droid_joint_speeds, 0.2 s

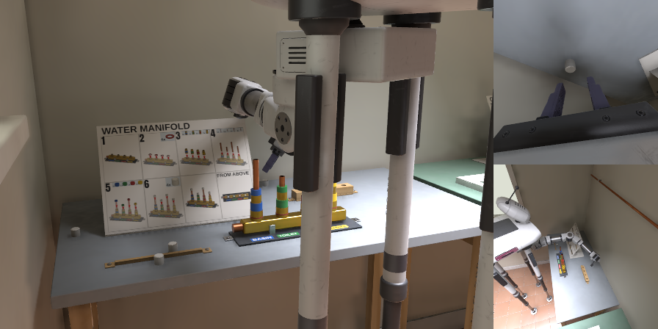R joints 22 95 108 67 107 89 -117, 719 -466 890, 48 22 -85, -43 90 -1, 40. Torso joints 660. Base. Camera -281 757 1292, 65 -72 -24, -75 -66 -2

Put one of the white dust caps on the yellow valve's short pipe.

[0.19, -0.10, 0.01, -0.49, -0.07, 0.09, -0.05, 0.64, 0.000, 0.000, 0.000, 0.00]
